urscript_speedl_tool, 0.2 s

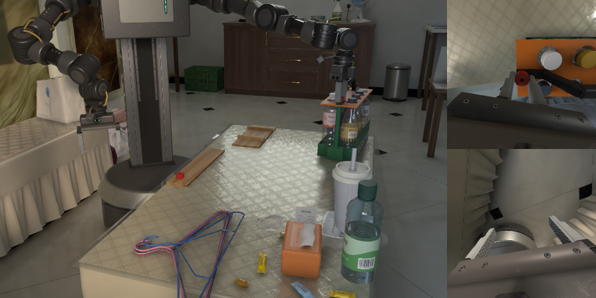R -433 484 1369, 0 100 0, -96 0 -29, 110. L 422 342 1491, 0 100 0, 65 0 76, 27. Base. Camera 584, 0 34 94, 100 1 0

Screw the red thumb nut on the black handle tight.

speedl(in_tool([0.000, 0.000, 0.000, 0.00, 0.00, 0.00]), a=5) # right
rq_move(0) # right
speedl(in_tool([0.000, 0.000, 0.000, 0.00, 0.00, 0.59]), a=5) # left
rq_move(206) # left
set_base([0.000, 0.000, 0.00])
